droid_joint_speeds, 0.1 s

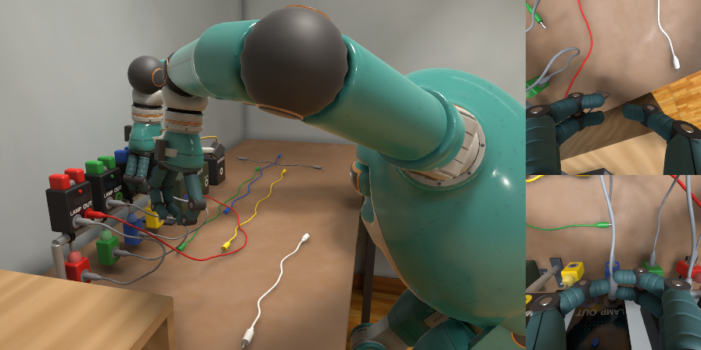R joints 128 22 -73 55 90 -94 -23, 597 74 138, 9 0 -100, 10 100 1, 3, tips 0 -12 129, 12 7 130, -12 9 131. L joints 137 84 -94 118 101 -86 21, 479 251 152, 11 11 -99, -75 66 -2, 20, tips 0 19 130, 12 -18 131, -12 -18 130. Torso joints 345. Base. Camera 264 846 414, 11 -95 -29, -99 -12 0

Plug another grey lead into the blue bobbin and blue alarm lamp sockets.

[0.01, -0.06, 0.00, -0.24, -0.02, 0.01, -0.18, 1.00, 0.000, 0.020, -0.020, 0.000, -0.020, -0.010, 0.000, -0.021, -0.020, -0.01, -0.01, 0.00, -0.02, 0.00, 0.00, -0.01, 0.84, 0.000, 0.000, 0.000, 0.000, 0.000, 0.000, 0.000, 0.000, 0.000, 0.000, 0.000, 0.000, 0.00]
